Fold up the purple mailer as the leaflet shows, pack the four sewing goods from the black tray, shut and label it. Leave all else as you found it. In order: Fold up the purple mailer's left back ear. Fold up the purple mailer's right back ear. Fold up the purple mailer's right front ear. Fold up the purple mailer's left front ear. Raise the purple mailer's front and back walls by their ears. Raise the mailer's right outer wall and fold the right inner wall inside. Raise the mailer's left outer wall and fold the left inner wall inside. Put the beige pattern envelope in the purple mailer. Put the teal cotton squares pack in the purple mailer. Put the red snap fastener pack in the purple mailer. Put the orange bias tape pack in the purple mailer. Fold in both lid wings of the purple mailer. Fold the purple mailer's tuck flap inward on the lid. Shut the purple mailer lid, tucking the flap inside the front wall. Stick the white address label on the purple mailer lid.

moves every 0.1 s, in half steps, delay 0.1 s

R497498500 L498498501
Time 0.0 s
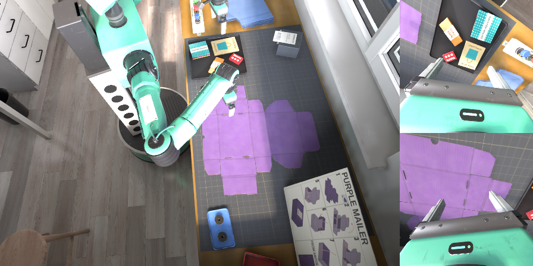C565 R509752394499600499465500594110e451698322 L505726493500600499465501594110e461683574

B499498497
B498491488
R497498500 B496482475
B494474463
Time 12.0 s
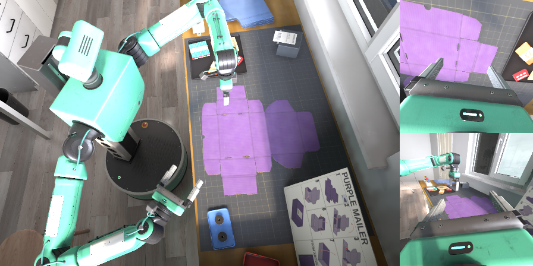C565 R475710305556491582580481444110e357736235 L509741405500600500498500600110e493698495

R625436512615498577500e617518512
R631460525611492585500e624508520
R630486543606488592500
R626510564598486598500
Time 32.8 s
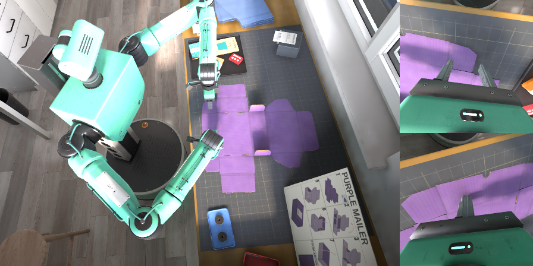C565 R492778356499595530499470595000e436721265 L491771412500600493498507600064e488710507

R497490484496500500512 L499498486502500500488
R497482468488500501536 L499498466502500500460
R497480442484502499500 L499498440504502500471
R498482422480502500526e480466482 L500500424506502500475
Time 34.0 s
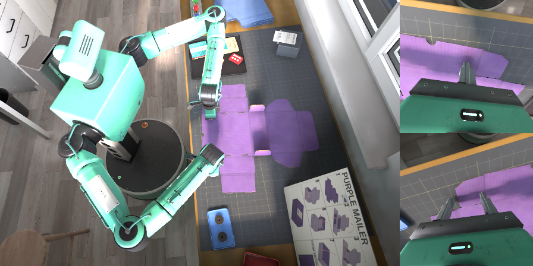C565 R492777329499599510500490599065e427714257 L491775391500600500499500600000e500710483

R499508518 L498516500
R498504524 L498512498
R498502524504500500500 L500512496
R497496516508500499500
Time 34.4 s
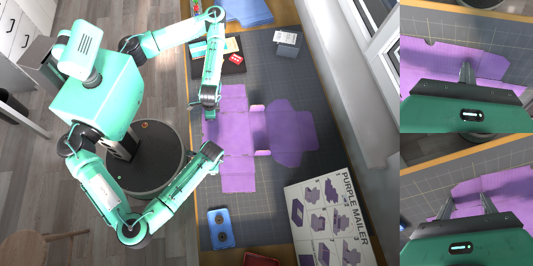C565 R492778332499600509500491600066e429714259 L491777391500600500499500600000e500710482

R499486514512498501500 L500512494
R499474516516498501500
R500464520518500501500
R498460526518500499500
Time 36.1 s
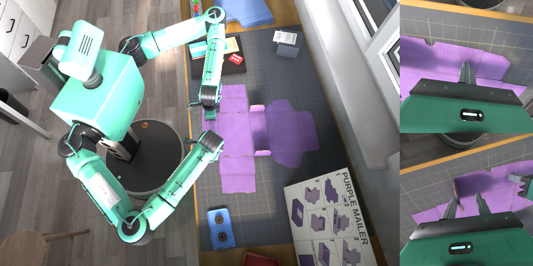C565 R492763345499597525500475597046e432711261 L491777391500600500499500600000e500711482

R498542546508500499484 L500470522496502500532
R497554532506500500500 L499464558494502499500e470486573
R498554518504500500488 L496476593492500499540e451494604
R496548504 L496490597492500501533
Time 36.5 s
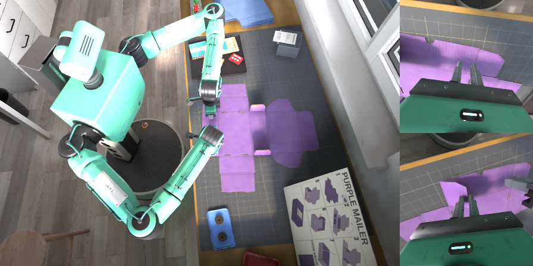C565 R492769356499595530500470595013e436716265 L492772397500600498500502600031e497709490

R498538496 L498498576
R500522494 L499500540498500500500
L499500512
hold
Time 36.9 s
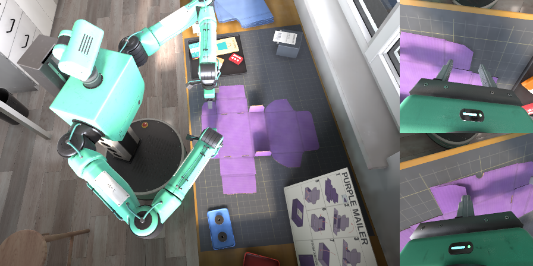C565 R492776357499595531500469595000e436720265 L491771413500600493500507600064e487711508

hold
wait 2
L500498498
L502498496
hold
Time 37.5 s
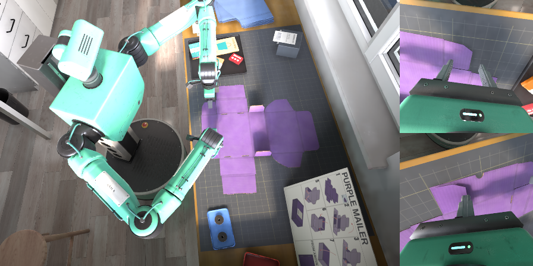C565 R492776357499595531500469595000e436720265 L491771413500600493499507600064e487711509

hold
hold
L495512488500498500500
R500512496 L492526477500496500500
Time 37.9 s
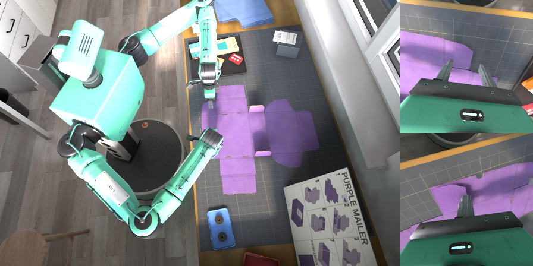C565 R492776357499595531500469595000e436720265 L492771413500600493499507600064e487711508

R500512498 L492530479
L497524486
R500512500 L499512486
L500504480
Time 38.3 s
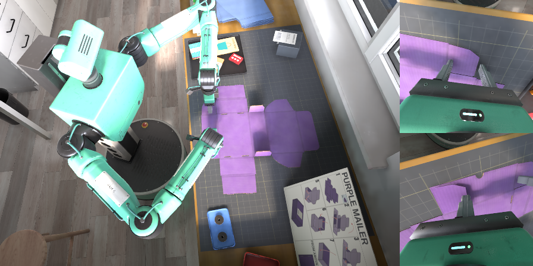C565 R492776357499595531500469595000e436720266 L491777409500600494498506600065e490713504

R500512502 L500498478
R500512504 L499492484
L499482488
L499474488494500499500
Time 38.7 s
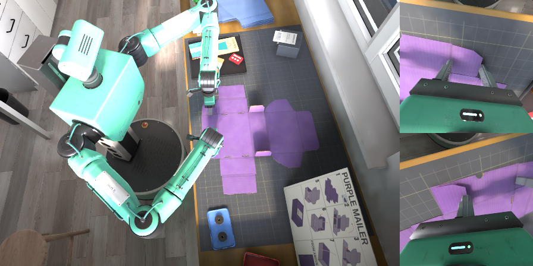C565 R492776357499595530500470595000e437720266 L491776407500600495497505600066e492713501

R499512506 L499466484492500499500
L500460478490500499500e500484496
L499454468488500499500e501478492
Re502502502 L501454460488500499500
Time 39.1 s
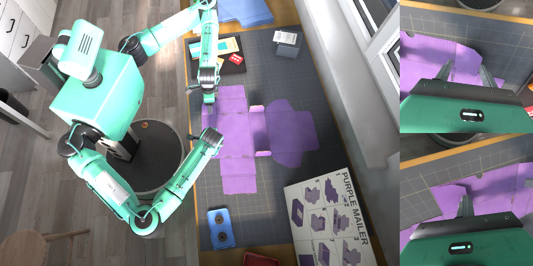C565 R492776357499596529500471596000e437719266 L491769405500600492497508600067e491710501

L499472468
hold
L499504492
hold
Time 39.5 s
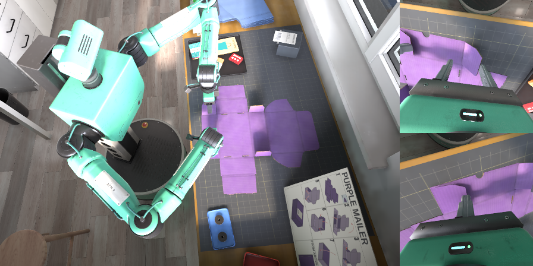C565 R492776357499595530500470595000e437718266 L491763401501599490497510599066e492706499

L499502488492500501494
R498512504 L499488468488500501500
R498512502 L499478444482500499484
L500486432476500500500
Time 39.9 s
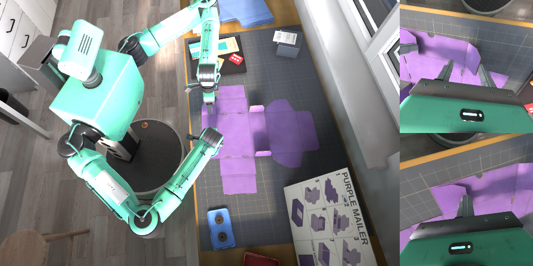C565 R492776357499596530500470596000e437719266 L491760398501599486497514599051e493706498

R498512500 L500506432474500500482
L499532442478502500500
L500548452484502499484
L499556468
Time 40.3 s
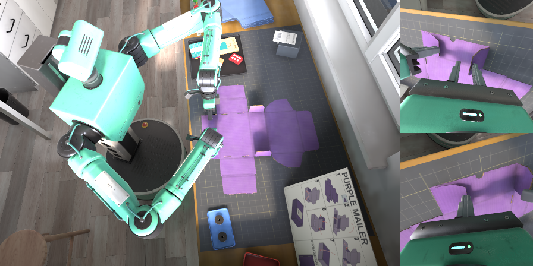C565 R492776357499595531500469595000e437719266 L491762385501596472498528596018e496708493

R498510498498500500510 L499554482496500500488
R499496492498502494506 L498548494
R499478482497504486507 L498538502e500512502
R497444468496504474500 L498520504e500504500
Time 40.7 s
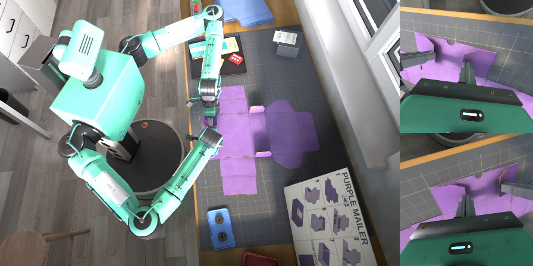C565 R492775356502595530500470595003e436718265 L491773382500595470498530595000e498715490

R495418458491506465511 L498502504500500498506
R491422459489508459500 L501486508502500500500
R487446461484506455513 L503468516502500502511
R483462465482506449500 L514436523504500502500
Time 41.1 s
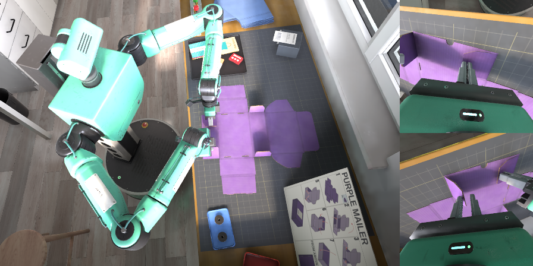C565 R491761348528593523497477597029e427709257 L492772383500595470498530595010e497714491

R477478468480508448510 L525418530506500503514
R475488470480508448500 L549422530511502511500
R480492474482506447503 L572438526518504519514
R489504483488504447500 L594454520520504526500
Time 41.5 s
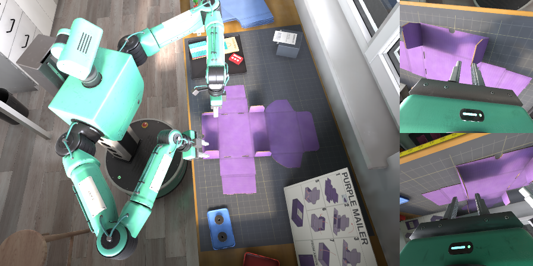C565 R487756341562578508496493600045e419706251 L499757389494597476497524597035e495708495

R493514491494504450500 L604466519520504528506
R496516496497502460500 L610478521520504526500e521490438
R498512500500500472500e494538497 L612486523518504523500e522494430
L612492523514502521500e524502424
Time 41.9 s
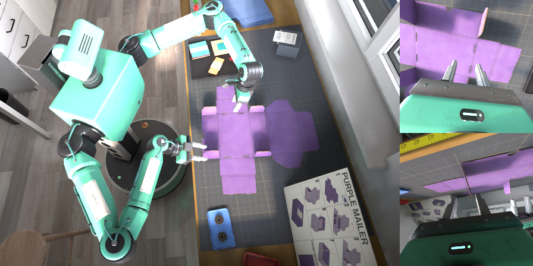C565 R485759339584554503497498600045e416716248 L522751393474596490497509600045e499705485

L612500523512502519500e521506420
R498500500 L608514521509500517500e521512410
L600522516507500513500e518516402
L573524510505500508500
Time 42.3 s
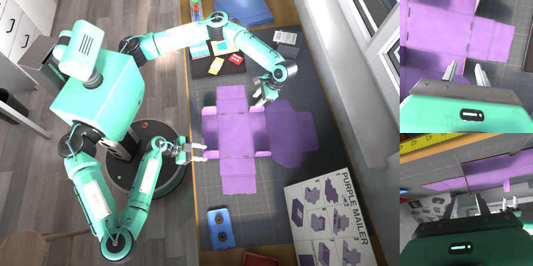C565 R485759339586551504497498600045e415718248 L546751398459591497497502600045e503706469

R498498500500500498500 L547520504502500504500
L520512502
hold
L498500502
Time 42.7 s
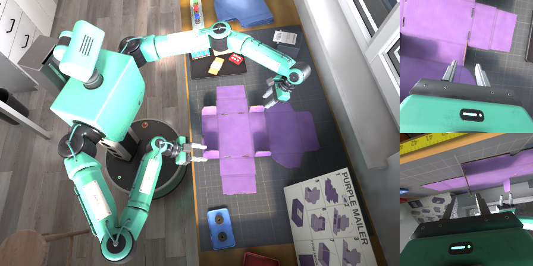C565 R485759339586551504497498600045e415718248 L555755399456590497497501600045e505709456

hold
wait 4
L498500502
hold
hold
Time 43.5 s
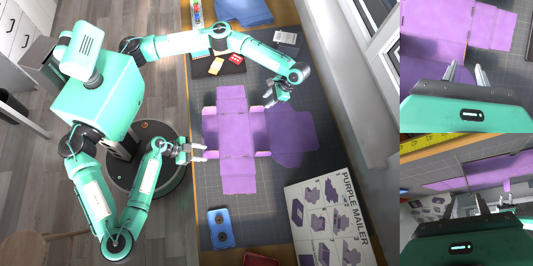C565 R485759339586551504497498600045e415718248 L555755399456590498497501600045e505709457

hold
R503522508500500500495 L487534491499502512495
R505544514498500500479 L478566482500502522479
R511552509 L479572488499502518500
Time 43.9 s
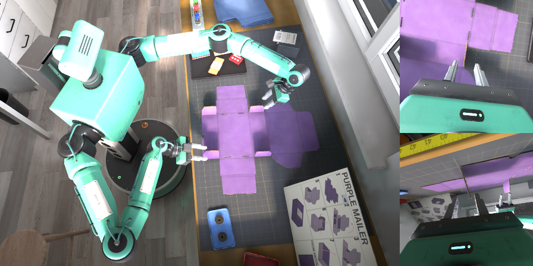C565 R485761340586551504497498600040e416719249 L554757398454589498497501600040e505711455

R510540501500502498476e509526507 L484548499501500508476
R502522498 L487520511
R498506496500500500500 L493506509
R502506498 L496506500
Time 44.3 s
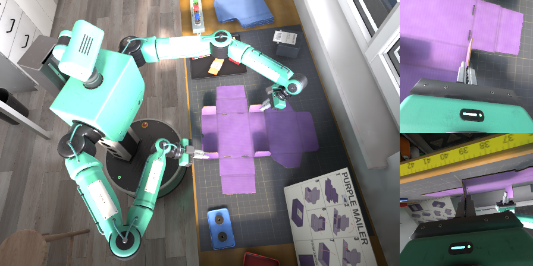C565 R487769340587550502498499600002e418725250 L551768398446584499498500600002e506718453

hold
hold
R508502499499500516500 L494504500499500492500
R514498499499500534500 L492500499499500482500
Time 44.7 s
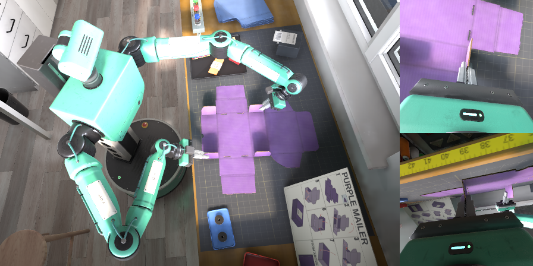C565 R487769340586551503498499600002e418725250 L551768398447584499498500600002e506718453

R520490500500500548500 L488494499499500468500e493470563
R524486502500500554500e526424522 L482488498498500456500
R528486502501500556500 L476484498498502452500
R530486503501502556500 L472484496498502450500
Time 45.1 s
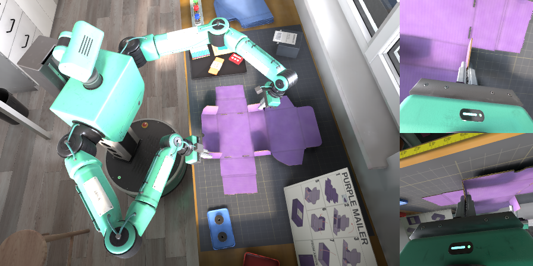C565 R490767339567575502497500600002e421712252 L550766399466594499497500600002e504712466

R531488505500502554500 L469486495498502452500
R533492505500502554500 L467488495498502452500
R535496505502502552500 L465492493498502452500
R535500505502504552500 L465494495498504452500
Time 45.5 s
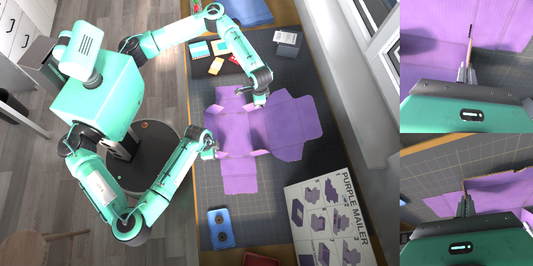C565 R496764339529596501497500600002e430703261 L545762399504600500497500600002e500705480

R535504505500502552500 L465498495498504452500
R535508507500502552500e562510575 L463502495498502452500
R533514505500502552500 L463506495500502454500
R531516505500502552500 L465510495500502454500
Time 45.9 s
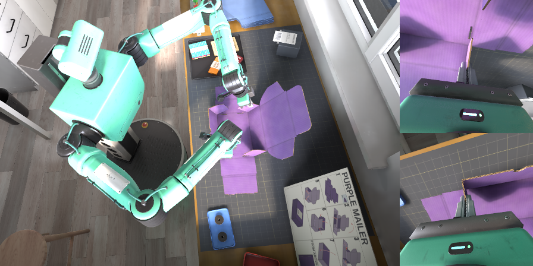C565 R503764340483599500497500600002e442704275 L538760398546589501497501600002e497702488

R527520506500502550500 L465514495500504454500
R521520506502502544500e546526591 L467516495500504454500e509512485
R514518505500502530500e532514570 L470518496498502456500e510516479
R506514503501502516500e517510541 L476520496499502462500e512520475
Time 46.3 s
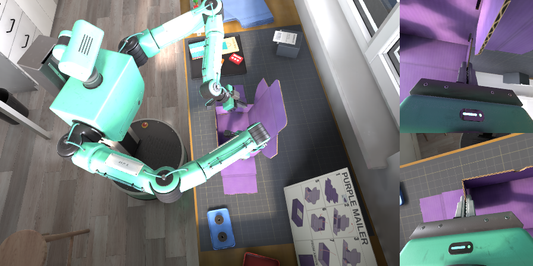C565 R509766340448586499498500600002e454709294 L532761398575566502497500600002e497703487

R502510504e507508517 L482518496500502472500
L488516495500502480500
L494512495499504482500
L498508496499504484500
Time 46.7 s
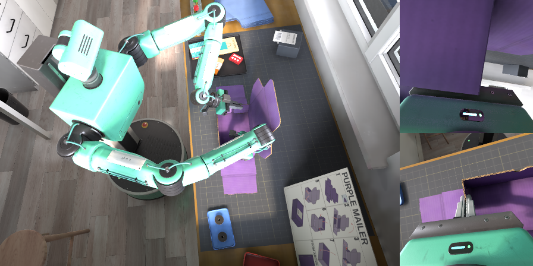C565 R509767340444583499498500600002e457710300 L529762398588547503497501600002e500706482

R498508504 L502506496499502488500
R498508504502500498514
R498506504502500496500
R496500502501502494500e495486490
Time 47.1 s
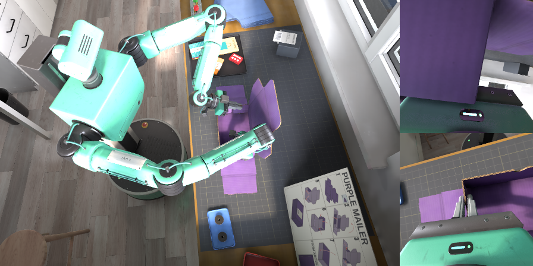C565 R509768340444583499497500600016e457710300 L528762398590543502497501600002e500707481

R498482498501502486500e488462481
R502468498502500478500e482452471
R506450496501500466500e470442456 L500506498500502496500
R511438487502502454504e459436439
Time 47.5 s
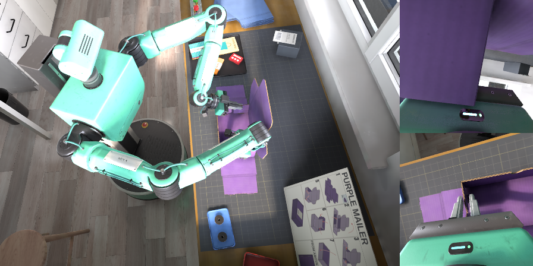C565 R510764340455589500498499600016e454703296 L529762398591542502497501600002e500707481

R517446462502500452500
R523466436502500456509
R529494409503502464500
R531514393504502472512e454510432 L500506498
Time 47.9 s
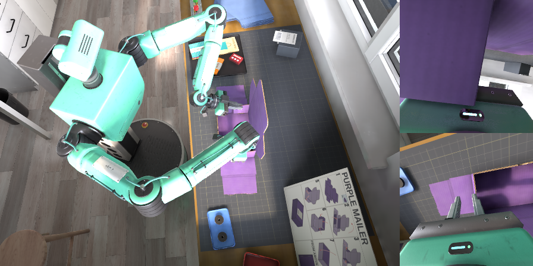C565 R514754331487599501498499600028e444693282 L529762398591543502498501600002e500707481

R525538390506500481500e461528439
R518554400509500491506e470542450
R512568421510500497500e483550465
R507568443508500499500
